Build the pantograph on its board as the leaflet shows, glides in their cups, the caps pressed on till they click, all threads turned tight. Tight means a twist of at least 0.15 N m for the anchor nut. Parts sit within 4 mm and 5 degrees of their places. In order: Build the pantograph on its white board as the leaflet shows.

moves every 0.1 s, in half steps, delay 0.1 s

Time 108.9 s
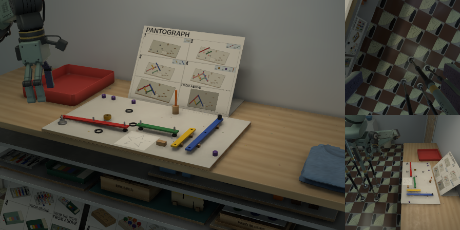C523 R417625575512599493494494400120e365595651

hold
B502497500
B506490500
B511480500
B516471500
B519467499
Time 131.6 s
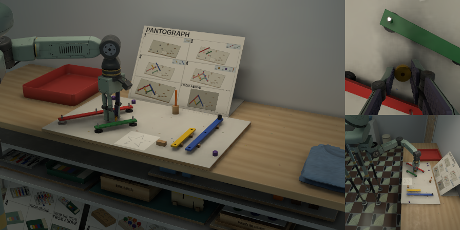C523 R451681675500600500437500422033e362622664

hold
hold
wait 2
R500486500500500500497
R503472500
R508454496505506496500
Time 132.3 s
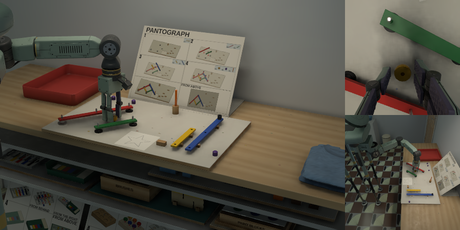C523 R451679675500600500437500422038e362621664

R519444487513514489500
R542446469521528481500
R566456452529544477500
R588476435531560480500e533496502
R603488421530570485500
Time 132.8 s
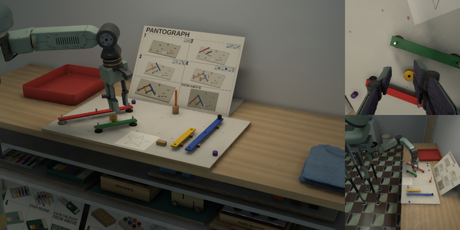C523 R462667668516598515421522442037e364616663

R610498414522574493500
R609500416516574502500
R610500414513574507500
R606500413511572508500
R595502423513566507500
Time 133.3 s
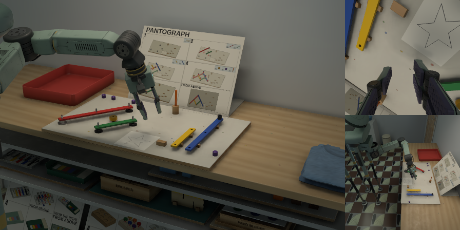C523 R491666645528594516404527508037e390615661

R584502434512558504500
R562500451510542500500
R535500471508524499500
R515500489504512498500
R506500499501504498500
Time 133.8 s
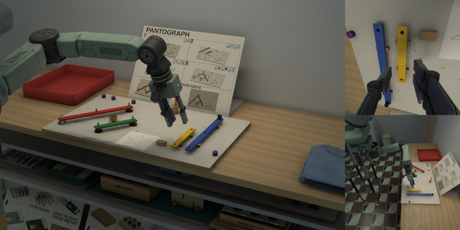C523 R507666632532594514414522547037e404615657

hold
R500500500
hold
R503502502496500509500
R508504503492500521500
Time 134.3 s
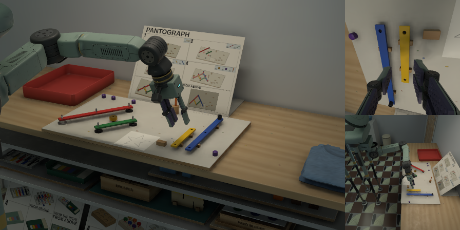C523 R508666632530595512414521547037e405615656

R515516506486500534500
R520532507481500543500
R515548506485500538500
R509558501491500523500
R502550501
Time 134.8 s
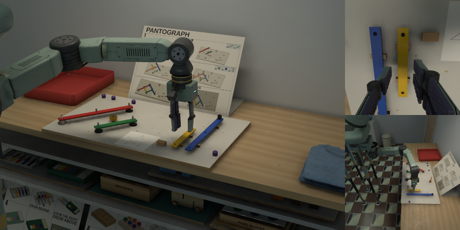C523 R511676634501600500411501546037e422620648

R500536500499500502473
R500520500
hold
hold
hold
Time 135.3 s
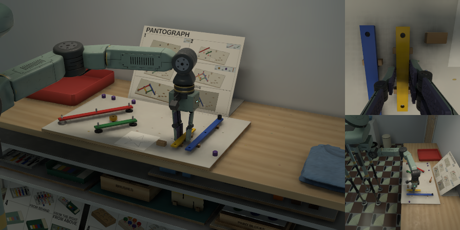C523 R511681634500600499411500546020e422622648

hold
hold
hold
hold
hold
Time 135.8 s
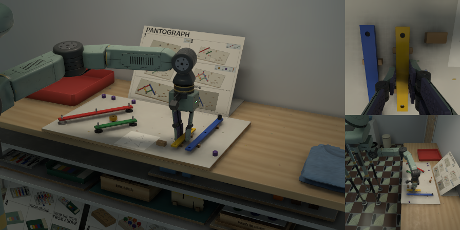C523 R511681634500600499411500546019e422622648

R500486500
R499470502
R489454505500496500500
R476446510502494501500
R453448521500488500500
R430460533500482500500
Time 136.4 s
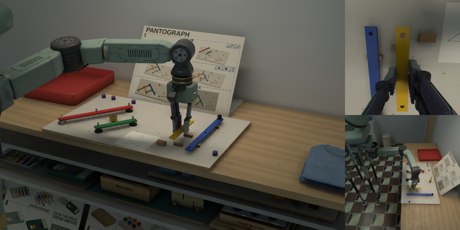C523 R508671635500600500410500543019e417616650

R409480545499478502500
R396494549499474502500
R388500553499472502500e388502543
R390500551497472500500
R387500552496472502500
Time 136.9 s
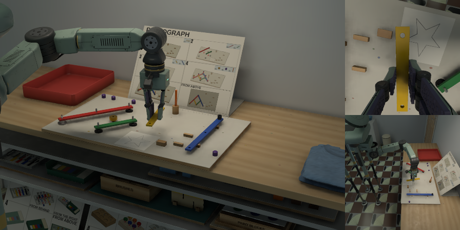C523 R483667647501600500403501522019e390615661

R391500550498472503500
R388500553499472502500
R390502551499472502500
R392502551499472502500
R404504545499476502500
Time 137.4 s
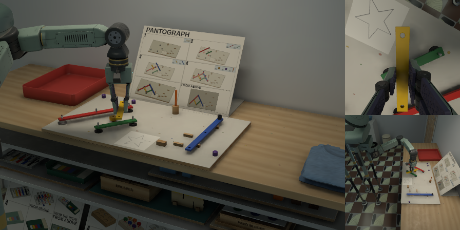C523 R454667660501600499400501497019e361614663

R420516536499480502500
R443528525499486502500
R470532515
R488526506
R497516500500498500500
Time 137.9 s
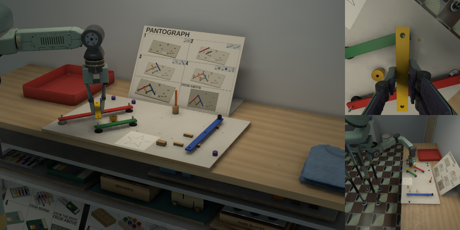C523 R439672667500600499401500484019e348618661

hold
hold
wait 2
R500502500
R500504500
R500508500
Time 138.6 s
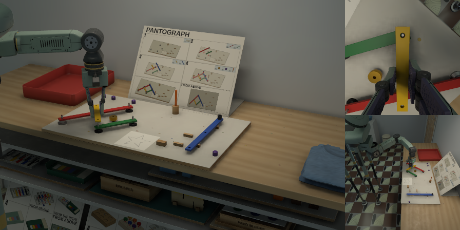C523 R438674667501600499401500483019e348618661

R500510500
R500510500
R500510500
R500510500
R500512500
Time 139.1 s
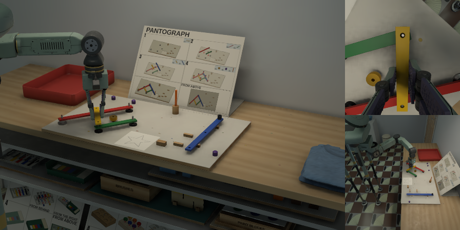C523 R438677667501600499401500483019e348619662

R500510500
R500508500
hold
hold
hold
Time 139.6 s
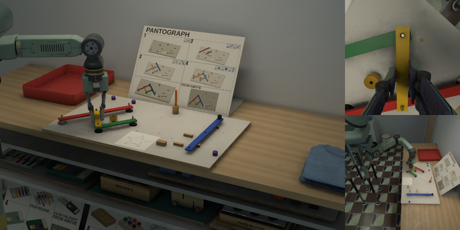C523 R438678667500600499401500483019e348620662

R500500500500502500514
hold
hold
hold
hold
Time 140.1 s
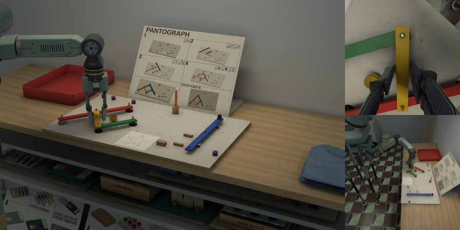C523 R438678667500600499401500484033e348620662

hold
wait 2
R500486500500500500504
R500472500500498500500
R507456497505492496500
R520452492511484491500
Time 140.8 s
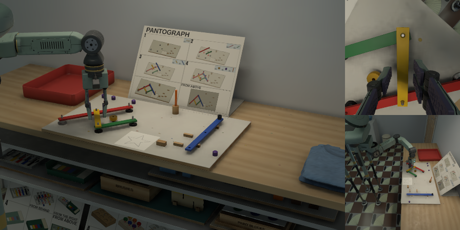C523 R439673667501600500402501482037e348617661

R544458483517464480500
R567470472521442471500
R591484459514422463500e535486506
R606494451505410459500e563494511
R613500448490406463500
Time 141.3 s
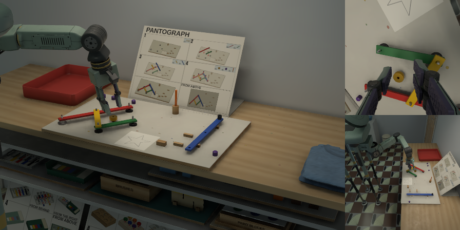C523 R458666659521596519429529435037e356612662

R616500445477404467500
R613500445469406471500
R613502445467406474500
R614502446466406476500
R614500446465406477500
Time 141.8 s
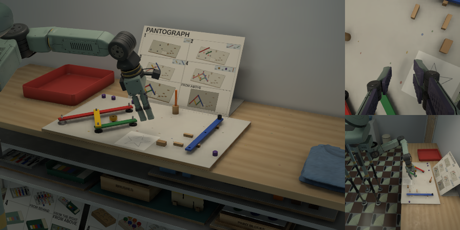C523 R488666645529594518511515402037e384613662

R614500444462404480500
R610502446461408482500
R601502452466416483500
R589500458472426485500
R563500471481446489500e557516475
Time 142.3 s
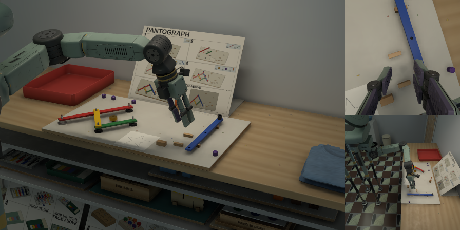C523 R515666632532594512577482439037e410616654

R540500482489466492500e533514484
R519502494495484494500
hold
hold
hold
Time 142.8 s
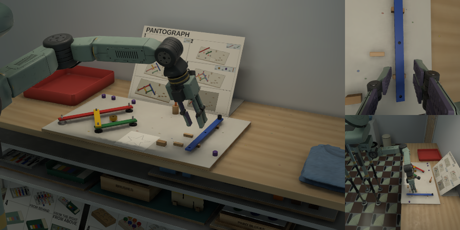C523 R520666629534593512585475453037e415617652

R503500502497500510500
R509504504494500523500
R515516506486500537500
R519532508482500546500
R515548506485500538500
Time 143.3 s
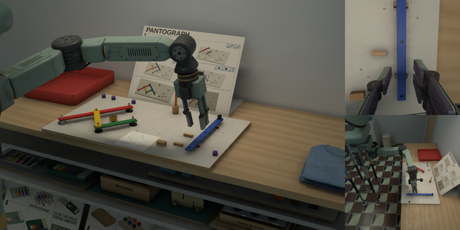C523 R523669631511599504589492455037e428619643

R509558501493500524500
R502550501
R500538500500500503473
R500520500
hold
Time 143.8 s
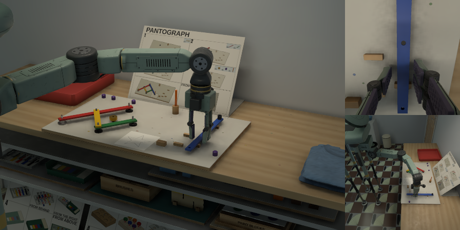C523 R524681631500600500589500455034e434624638

R500500500
hold
hold
hold
hold
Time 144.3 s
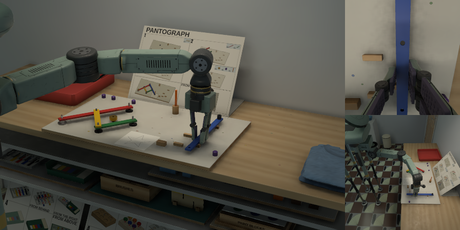C523 R524681631500600500589500455019e434624638

hold
hold
R500486500
R499472502500502500500
R495454504501506498500
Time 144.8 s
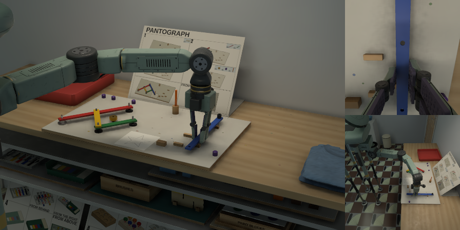C523 R524678631500600500589500454019e434623638

R489444509500514500500
R479446519500528500500
R467460528500542500500
R456478537500554500500
R451494541499562502500
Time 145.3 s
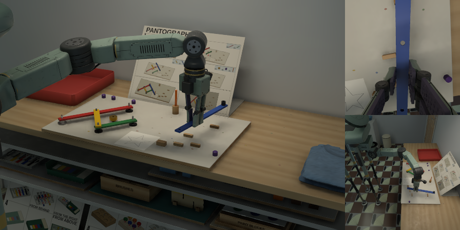C523 R517667637501600500572500430019e427617643

R447500543499566502500
R447500543500566500500
R447500543500566500500
R446500545502566501500
R446500545502566501500
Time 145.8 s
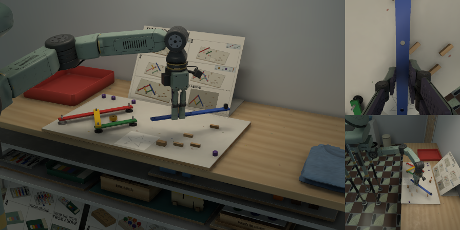C523 R503667648501600501520500402019e414618653

R449500544500566500500
R447500543499568502500
R447500543499568502500
R447500543502566501500
R449500544502566501500
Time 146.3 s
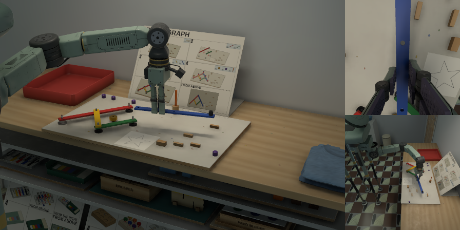C523 R489667660501600501460501408019e400619659

R449500544500566500500
R447500543499566502500
R447500543499566502500e454514513
R448500542500566500500
R451502541502562501500
